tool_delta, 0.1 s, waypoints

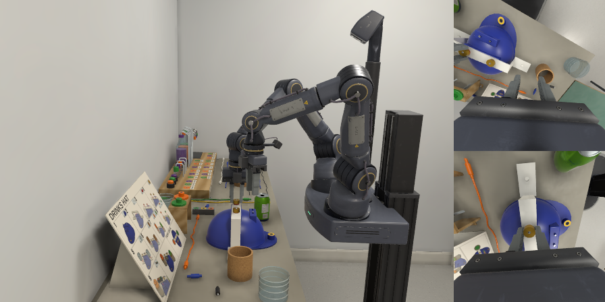R 45 503 1413, -1 100 -2, 100 0 -2, 24. L 90 394 1207, 0 100 -1, 32 -1 -95, 38. Base. Camera 648, 0 22 98, 100 -2 0

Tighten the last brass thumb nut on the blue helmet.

R500501500499500523510 L499500501 B500500500
